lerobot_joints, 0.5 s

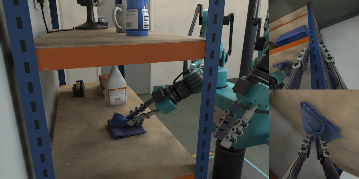R joints -49 53 125 -55 76 40, 651 227 851, 75 -34 -56, -2 84 -54, 14. L joints 46 16 125 24 75 -59, 471 494 895, 46 -8 -88, 17 98 0, 30. Torso joints 24. Camera 834 921 1192, -26 -92 -31, -96 27 -2
{"right_j1.pos": -49.0, "right_j2.pos": 52.8, "right_j3.pos": 125.0, "right_j4.pos": -54.7, "right_j5.pos": 76.2, "right_j6.pos": 39.9, "right_grip.pos": 12, "left_j1.pos": 46.2, "left_j2.pos": 15.8, "left_j3.pos": 125.0, "left_j4.pos": 23.8, "left_j5.pos": 74.9, "left_j6.pos": -59.4, "left_grip.pos": 26, "t1.pos": 23.7}

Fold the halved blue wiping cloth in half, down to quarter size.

{"right_j1.pos": -49.8, "right_j2.pos": 52.1, "right_j3.pos": 121.9, "right_j4.pos": -52.8, "right_j5.pos": 75.4, "right_j6.pos": 42.5, "right_grip.pos": 22, "left_j1.pos": 46.2, "left_j2.pos": 15.8, "left_j3.pos": 125.0, "left_j4.pos": 23.8, "left_j5.pos": 74.9, "left_j6.pos": -59.4, "left_grip.pos": 26, "t1.pos": 23.7}
